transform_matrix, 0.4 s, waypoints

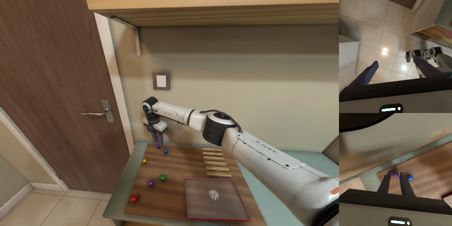R 635 -149 50, 7 -12 -99, -85 -53 0, 30. L 271 400 196, 0 0 -100, 0 -100 0, 128. Base. Head -21 30. Camera 155 -32 529, 81 -31 -50, -36 -93 0
right matrix: 0.528 -0.846 0.075 0.635 -0.838 -0.533 -0.117 -0.149 0.139 -0.001 -0.990 0.050; gripper: 0.030
left matrix: 1.000 0.001 0.001 0.271 0.001 -1.000 -0.001 0.400 0.001 0.001 -1.000 0.196; gripper: 0.128
base: 0.000 0.000 0.000
head: -0.367 0.523

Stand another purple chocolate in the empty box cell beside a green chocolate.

right matrix: 0.528 -0.846 0.076 0.635 -0.837 -0.534 -0.117 -0.149 0.139 -0.001 -0.990 0.040; gripper: 0.027
head: -0.365 0.523
